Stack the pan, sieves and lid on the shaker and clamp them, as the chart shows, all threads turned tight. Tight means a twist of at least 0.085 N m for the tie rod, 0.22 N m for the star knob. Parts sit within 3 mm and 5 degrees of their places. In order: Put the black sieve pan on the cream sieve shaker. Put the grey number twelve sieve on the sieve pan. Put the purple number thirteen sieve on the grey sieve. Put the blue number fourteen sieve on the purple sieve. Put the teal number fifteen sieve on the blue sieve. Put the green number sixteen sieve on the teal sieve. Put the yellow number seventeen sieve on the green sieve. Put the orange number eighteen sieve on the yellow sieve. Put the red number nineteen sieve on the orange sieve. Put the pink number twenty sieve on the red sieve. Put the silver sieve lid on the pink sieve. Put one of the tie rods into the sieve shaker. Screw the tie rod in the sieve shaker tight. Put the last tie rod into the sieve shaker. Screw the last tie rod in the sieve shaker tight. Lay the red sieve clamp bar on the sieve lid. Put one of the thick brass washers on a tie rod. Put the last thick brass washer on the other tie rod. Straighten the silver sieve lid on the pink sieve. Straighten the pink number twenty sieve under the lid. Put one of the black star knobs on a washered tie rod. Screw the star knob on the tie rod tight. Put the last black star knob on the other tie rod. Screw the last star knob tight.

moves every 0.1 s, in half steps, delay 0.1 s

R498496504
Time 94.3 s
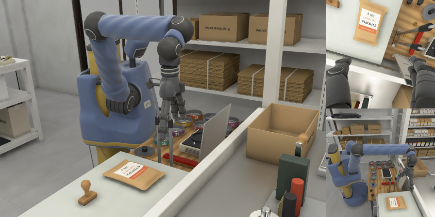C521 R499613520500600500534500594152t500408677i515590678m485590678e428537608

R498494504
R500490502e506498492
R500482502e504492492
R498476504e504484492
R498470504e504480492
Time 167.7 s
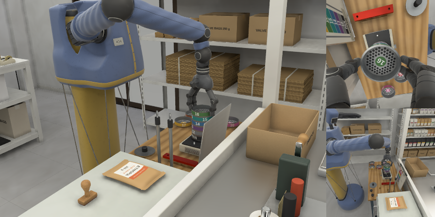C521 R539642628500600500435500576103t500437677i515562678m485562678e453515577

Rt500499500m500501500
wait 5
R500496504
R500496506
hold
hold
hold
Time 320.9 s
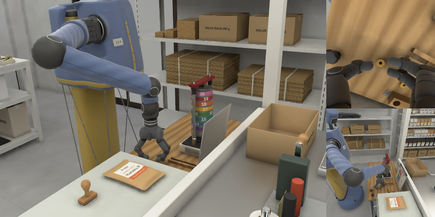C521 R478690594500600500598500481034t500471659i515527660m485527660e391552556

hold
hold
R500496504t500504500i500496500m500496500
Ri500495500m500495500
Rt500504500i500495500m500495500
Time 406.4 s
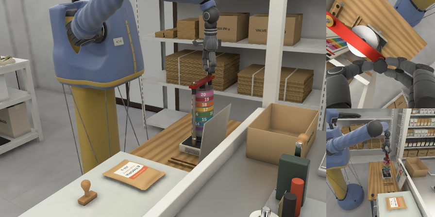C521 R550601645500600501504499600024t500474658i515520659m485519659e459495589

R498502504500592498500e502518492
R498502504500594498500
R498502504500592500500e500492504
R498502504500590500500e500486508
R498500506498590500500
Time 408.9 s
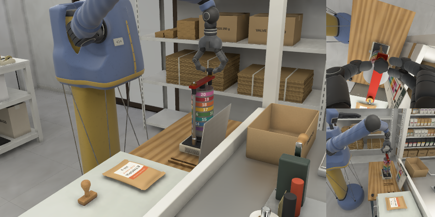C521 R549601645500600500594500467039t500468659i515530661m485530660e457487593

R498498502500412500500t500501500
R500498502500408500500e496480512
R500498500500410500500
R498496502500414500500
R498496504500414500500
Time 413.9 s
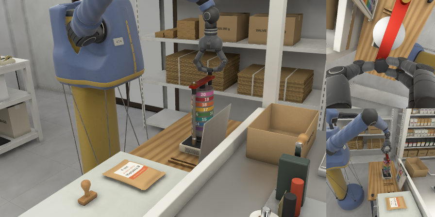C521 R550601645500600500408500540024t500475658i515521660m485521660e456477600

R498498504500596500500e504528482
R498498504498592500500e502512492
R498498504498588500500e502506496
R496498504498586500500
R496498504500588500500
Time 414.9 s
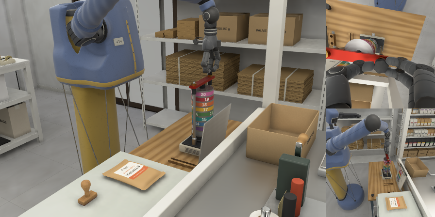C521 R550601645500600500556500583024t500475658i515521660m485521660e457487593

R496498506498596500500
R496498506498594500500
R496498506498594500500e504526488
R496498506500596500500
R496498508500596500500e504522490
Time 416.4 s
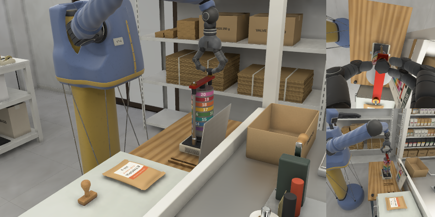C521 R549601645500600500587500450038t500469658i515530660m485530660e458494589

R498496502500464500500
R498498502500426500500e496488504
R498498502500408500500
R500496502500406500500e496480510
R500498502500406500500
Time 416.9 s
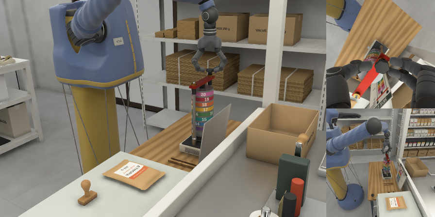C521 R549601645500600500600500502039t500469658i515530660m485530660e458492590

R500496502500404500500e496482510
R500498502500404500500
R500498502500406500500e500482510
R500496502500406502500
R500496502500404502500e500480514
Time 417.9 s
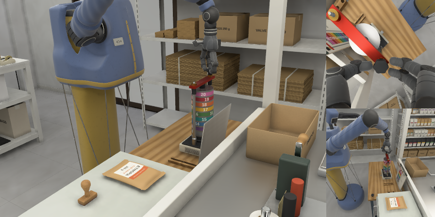C521 R550601645500600500475500597039t500469658i515530660m485530660e456479598

R500496504500402500500e500476520
R500498504500400500500
R500496506500400500500e502476520
R500498504500402502500
R500496504500402500500e502476524
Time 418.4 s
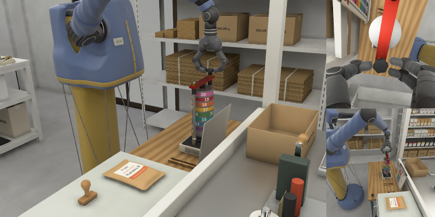C521 R550601645500600500407500537039t500469658i515530660m485530660e456472604

R500498506502400500500
R498496504500400500500e500476524
R498498504500402500500
R500496506500402500500e502474528
R498496504500400500500
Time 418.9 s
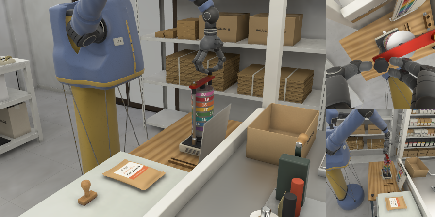C521 R550601645500600500415500447039t500469658i515530660m485530660e456464611

R498496504500400500500
R498498504502402500500e502478530
R498498502500402500500
R498496502500400500500
R498496504500400500500
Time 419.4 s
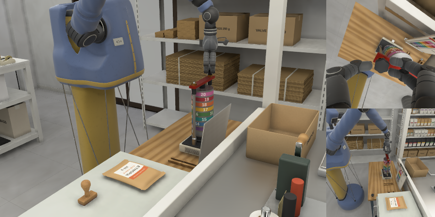C521 R550601646500600500493500400039t500469658i515530660m485530660e456456620

R498498504500416500500t500505500i500495500m500495500
R498498502500450500500
R498498502500478500500i500495500e504506494
Rt500503500i500495500m500495500
Ri500495500
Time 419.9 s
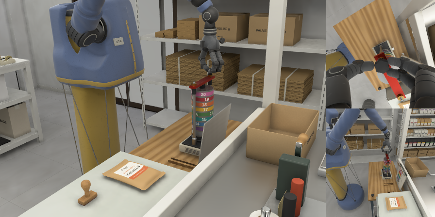C521 R549601645500600500544500410030t500474658i515525660m485526660e456453624

Rt500502500i500501500m500495500
Rt500499500i500499500m500499500
R500498506500520500500t500503498i500496498m500497498e504528466
R500498506500558500500t500507496i500491496m500493496e502570416
R500500502500588500500t500509496i500491496m500491496
R500498502500600500500t500508497i500490496m500489496
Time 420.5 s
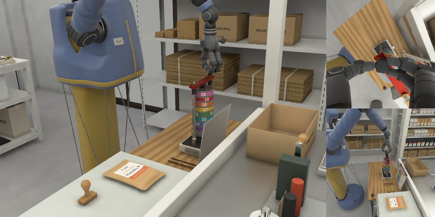C521 R550601645500600500518500402025t500476657i515523659m485524660e455462612

R500496506498602500500m500491497
R500496506498602500500t500509497i500492497
R500498504498600500500
R498498502500600500500
R498498502500600500500e504532474
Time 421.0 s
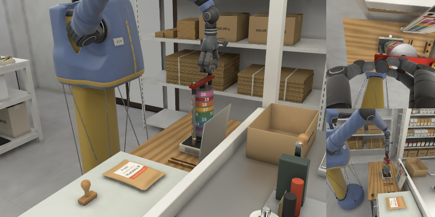C521 R550601645500600500438500422024t500476657i515522660m485523660e456470606

R498498504498600500500
R498498504498600500500
R498498504498600500500e504530478
R496498504498602500500
R498498504498602500500e504528482
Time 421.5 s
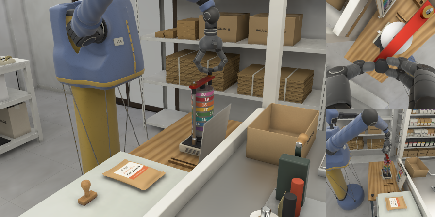C521 R550601645500600500400500504024t500476658i515522660m485522660e456477599

R498498504500596500500e502514492
R496498504500590500500
R496498504498586500500e504518488
R496498504498590500500
R496498504500594500500e504526484
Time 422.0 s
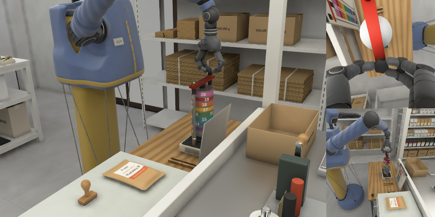C521 R550601644500600500447500585024t500475658i515521660m485522660e457483596

R496498504500594500500
R496498504500596500500
R496498506500596500500e504528486
R496498506498596500500
R496498506498596500500
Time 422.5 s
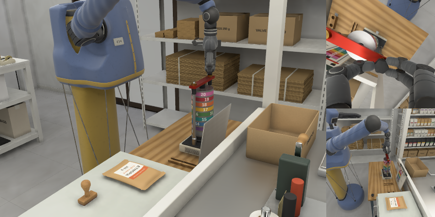C521 R549601644500600500525500597024t500476658i515521660m485522660e457488592

R496498506500596500500e504526486
R496498506500596498500
R496498506498596498500e504524488
R496498506498596500500
R498498508500596500500e506522492
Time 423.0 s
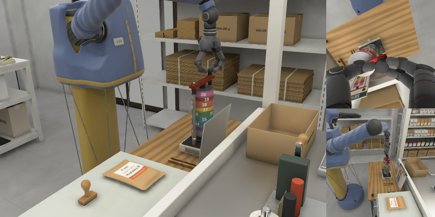C521 R549601645500600500591500541024t500476658i515522660m485523660e458494589

R498498508500594500500e504522492
R498498506500590500500e500500502
R498498506498578498500t500505497i500495498m500494498e498480510
R498498506498550498500t500501500i500499500m500499500e498478510
R498498506500524500500t500498500i500501500m500501500
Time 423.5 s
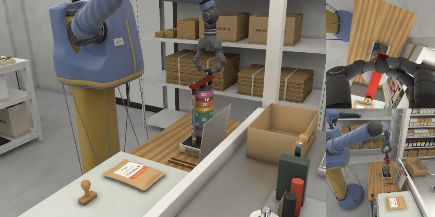C521 R549601645500600500591500459024t500476658i515522660m485523660e458494590

R498498504t500497500i500502500m500502500
Rt500496500i500503500m500503500e500500500
Rt500494500i500505499m500504499
Ri500506500m500505500
Rt500497501i500504500m500503500
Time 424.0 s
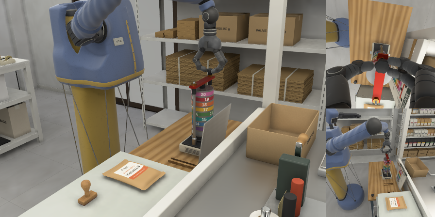C521 R549601645500600500586500450033t500472658i515526660m485527660e458492591

Rm500501500
R500498502500486500500
R500498502500448500500
R500498502500416500500e496484508
R498498502500406500500
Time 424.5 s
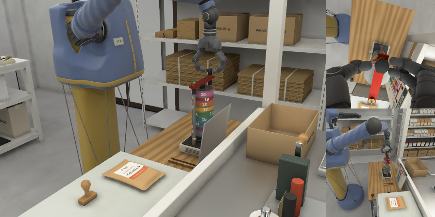C521 R549601645500600500594500466039t500469659i515530660m485530660e458491591

R498496502500406500500e496480510
R500496502500406500500
R502496502500404500500e498480512
R500498502500404500500
R500498504500406500500e498480512
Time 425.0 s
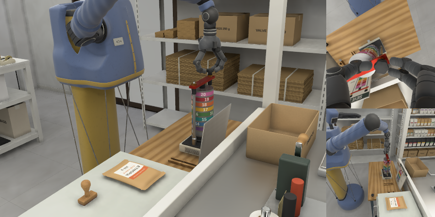C521 R549601645500600500585500552039t500469659i515530660m485530660e457485594

R500496502500406500500
R500496502500404500500e500480516
R500498502500404502500
R502496504500404500500e502478518
R502498504500404500500
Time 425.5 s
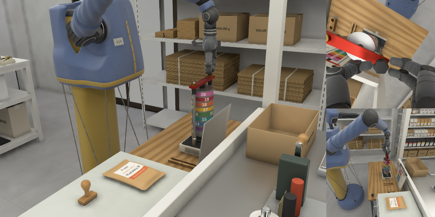C521 R549601644500600500512500599039t500469659i515530660m485530660e456478599

R500498504500402500500e500476518
R500498504500400500500
R500496504500400500500e500476522
R500496504500400500500
R500496506500402500500e502476524
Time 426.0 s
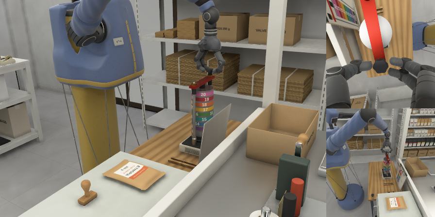C521 R550601645500600500427500569039t500469659i515530660m485530660e456471605

R500498504500402500500
R500498504500402500500e502476526
R500498504500400500500
R500496504500400500500
R498496504500402500500e504476528
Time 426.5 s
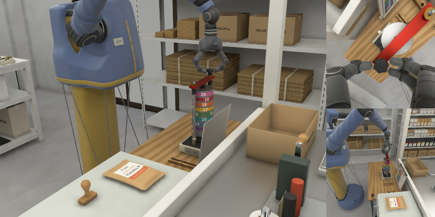C521 R550601645500600500402500481039t500469659i515530660m485530660e456463612

R498496504500402500500
R498496504500400500500e504476532
R498498504500400502500
R498498504500402500500
R498498504502402500500e502478532
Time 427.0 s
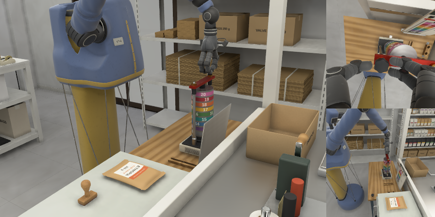C521 R550601645500600500457500410039t500469659i515530660m485530660e456456621

R496496502502402500500
R496496504500404500500t500504500i500497500m500496500
R498496504500432500500t500506500i500495500m500495500
R500498502500466500500m500495500e506506498
R500498502500488500500i500495500m500495500
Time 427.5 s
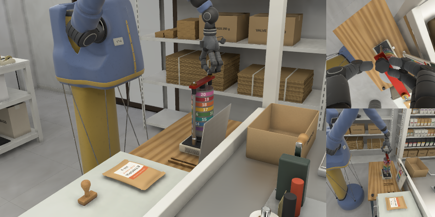C521 R549601646500600500539500408033t500472659i515528660m485527660e456450630

Rt500502500i500495500m500500499
Rt500499500i500501500m500501500
Rt500501498i500498499m500497499
Rt500505497i500495498m500493498
Rt500504497m500494498
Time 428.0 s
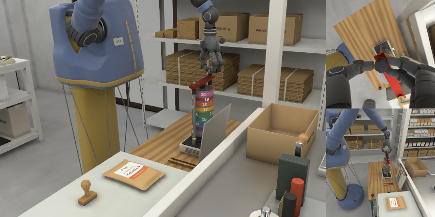C521 R549601646500600500544500410028t500475658i515525660m485525660e456450629

R500498504500518500500i500496498e502526464
R500498506500556500500t500503498i500495498m500495498e500570404
R500498504500584500500t500504498m500494498e500594384
R500498502498596500500t500505498i500493497m500493497
R500496504498600500500t500507497i500493497m500493497
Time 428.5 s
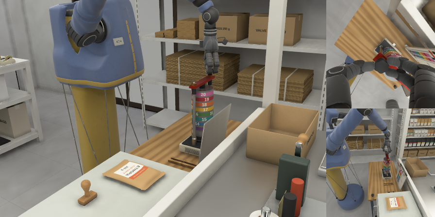C521 R549601645500600501501501400025t500475657i515523659m485523659e455461614

R502496508498602500500
R500496504498600500500t500510496i500492497m500491497
R500498502500600500500i500491497
R500496502500600500500e504532474
R498496502498600500500
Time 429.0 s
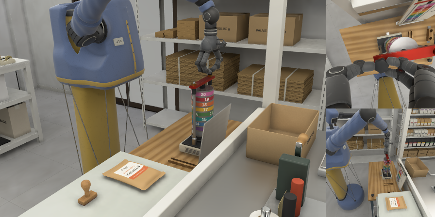C521 R550601645500600501419501441024t500476657i515523660m485522659e456471604

R498498502498600500500
R498498502500600500500e504530478
R498498502500600500500
R498498502498598500500
R496498502498596500500e504520488
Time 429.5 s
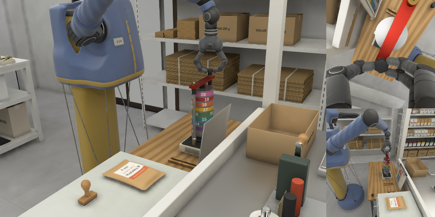C521 R550601645500600500405500531024t500476658i515522660m485521660e457478598

R496498504498590500500e502508496
R496498504498586500500
R496498504500588500500e502524484
R496498502500594498500
R494498504498596500500e502526484
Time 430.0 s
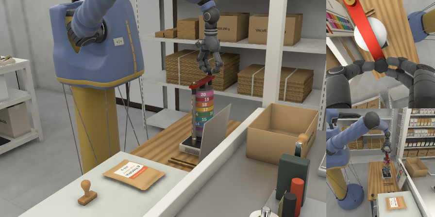C521 R550601645500600500461500592024t500475658i515522660m485521660e457483596

R494498504500594500500
R496498506500594500500e502526484
R494498506498596500500
R494498506498596500500
R496498506500596500500e502526486
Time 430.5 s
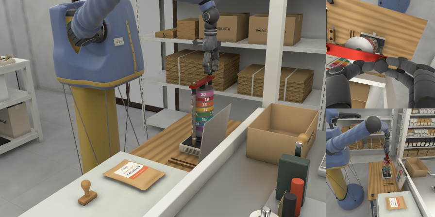C521 R550601644500600500549500587024t500475658i515522660m485521660e457489592

R494498506500596498500
R494498508498596500500
R496498508498594500500e506522492
R498498508498594500500e504518492
R496498508498592500500e504518492
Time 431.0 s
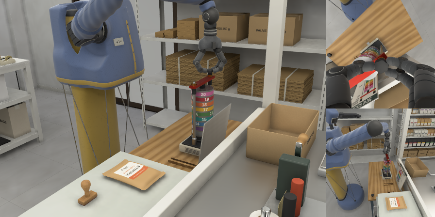C521 R549601644500600500599500516024t500476658i515522660m485522660e458495589

R498498508500590500500e504516494
R498498508500580500500t500506498i500494498m500494498e498486506
R498498508498552500500t500501500i500498500m500498500e496470514
R498498508498524500500t500499500i500501500m500501500e498478510
R498498506500508500500t500497500i500502500m500502500e498494502
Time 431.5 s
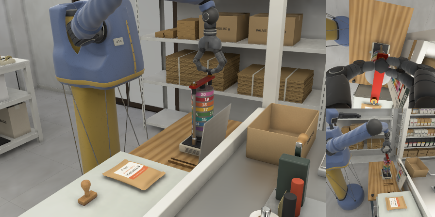C521 R549601645500600500587500451025t500475658i515524661m485523660e458493590

Rt500496499i500503499m500503499
Rt500494499i500505499m500505499
Rt500496500i500505499m500506499
Ri500504500m500505500
R500498504500488500500t500499501i500501500m500502500
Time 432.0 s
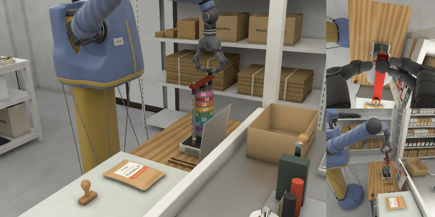C521 R549601645500600500586500450038t500469657i515529660m485529660e458492591

R500498502500452500500
R500498502500418500500e496484506
R498498502500406500500m500499500
R500496502500406500500e496480510
R500498502500406500500
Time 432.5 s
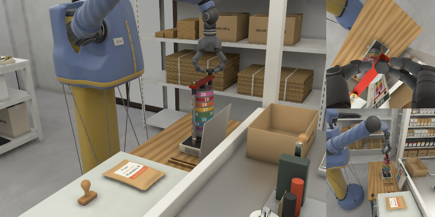C521 R549602645500600500600500508039t500469658i515530660m485530660e457489592

R500496502500404500500e498480512
R500496502500404500500
R500496502500404500500e498480512
R500498502500404500500
R500498502500406500500e500480516
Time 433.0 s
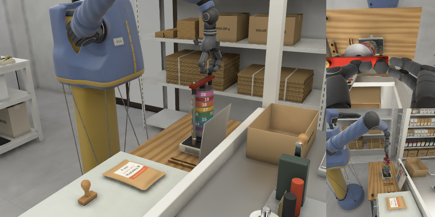C521 R549601645500600500555500583039t500469658i515530660m485530660e456482596

R500498502500406502500
R502496504500404500500e500478518
R502498504500402500500
R500496502500402500500e500476518
R500496504500402500500
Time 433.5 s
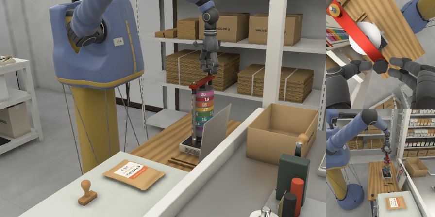C521 R550602645500600500468500595039t500469658i515530660m485530660e456476601

R500498504500400500500e502476522
R500498504500400500500
R500496506500402500500e502476524
R500496504500402500500
R500496504500400500500e502476526
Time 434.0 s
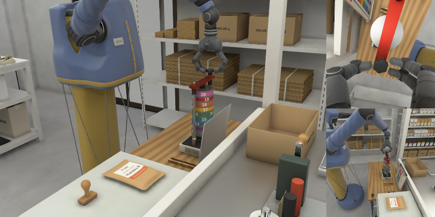C521 R550601645500600500405500530039t500469658i515530660m485530660e456468607

R500498506500400500500
R500496504500402500500e502476528
R498498504500402500500
R498496504500400500500e504476530
R498498504500400502500
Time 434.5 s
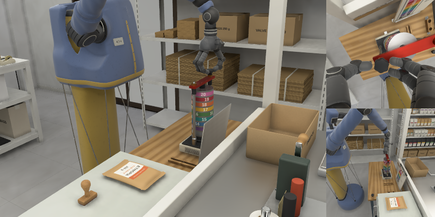C521 R550602645500600500420500441039t500469658i515530660m485530660e456460615

R498496504500402500500e504476532
R498498504502402500500
R496496502500400500500
R496498502500400500500e506478538
R498498504500404500500t500502500i500498500m500498500
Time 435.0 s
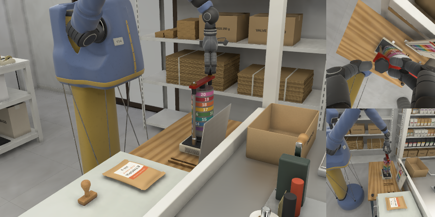C521 R549601645500600500501500400039t500469658i515530660m485530660e456453625

R500496504500430500500t500505500i500495500m500496500
R498496502500464500500m500496500e504506496
R498498502500486500500t500504500i500496500m500496500
Ri500501500m500496500
Rt500502500i500501500m500496500
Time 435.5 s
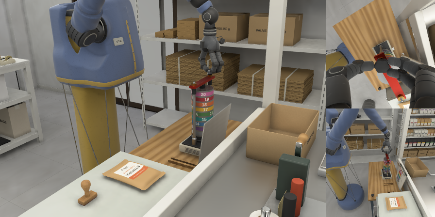C521 R549602645500600500544500410029t500474658i515526660m485525660e456450629

Rt500498500m500496500
Rt500499500i500498500m500499500
Rt500504498i500495498m500497498
R500498504500516500500t500509496i500491497m500493497e502524468
R502498506500554500500t500511495i500490496m500491496e500570406
R500498504500586500500m500490496e500594382
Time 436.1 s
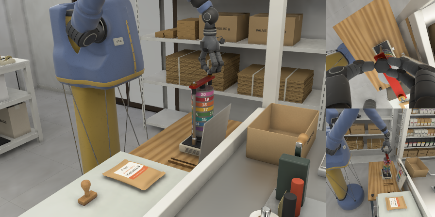C521 R549601646500600500540500408026t500476657i515525659m485523660e456452627

R500498502500598500500t500509496i500489496m500488496
R500496504498600500500t500510496m500489496
R500496506498602500500
R500498504498600500500
R500498502500600500500
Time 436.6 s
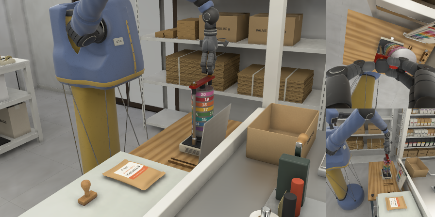C521 R550601646500600500454500411024t500476658i515524660m485522660e456467608

R498498502500600500500e504532474
R498498502498600500500
R498498502498600500500
R498498504500600500500e504532478
R496498502500598500500
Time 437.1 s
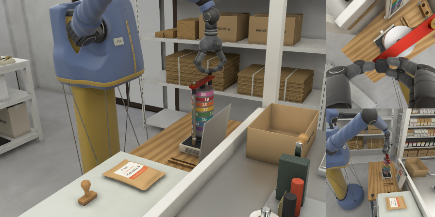C521 R550602645500600500401500485024t500476658i515523660m485522660e457476601

R496498502498598500500
R496498504498596500500e506520490
R496498504498592500500e504508496
R496498504500588500500
R496498504500588500500e502522486
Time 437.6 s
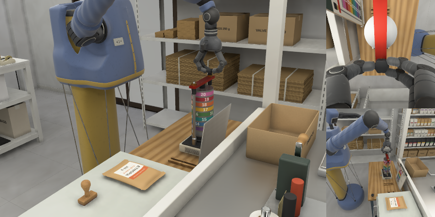C521 R550602645500600500427500569024t500476658i515523660m485521660e457481597

R496498504500592500500
R496498504498594500500
R496498504498594500500e504526486
R496498506500596500500
R496498506500596500500e504526486
